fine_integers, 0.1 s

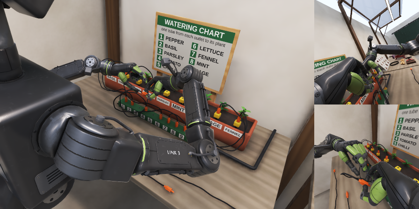R 476 -20 204, -48 45 -75, 70 72 -1, 5, tips 18 28 107, 20 51 108, 6 45 62, -10 43 56, -22 42 51. L 471 6 242, 16 -75 -64, -38 55 -74, 22, tips 15 -21 125, 15 -73 125, 6 -43 75, -10 -40 66, -22 -39 59. Base. Camera -125 -467 664, 70 45 -56, 58 -81 8
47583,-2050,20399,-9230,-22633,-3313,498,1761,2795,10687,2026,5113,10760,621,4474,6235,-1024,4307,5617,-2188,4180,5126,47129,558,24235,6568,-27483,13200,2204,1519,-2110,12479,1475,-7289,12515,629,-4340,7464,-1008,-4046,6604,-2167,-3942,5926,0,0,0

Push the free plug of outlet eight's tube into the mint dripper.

47595,-2058,20395,-9231,-22617,-3307,0,1710,3068,10453,2091,4262,10161,621,4476,6227,-1059,4261,5575,-2134,4136,5149,47078,327,24033,6748,-27428,13344,2094,1522,-2415,12430,1467,-7090,12515,698,-4353,7438,-1012,-4062,6606,-2147,-3947,5923,-11,4,-1
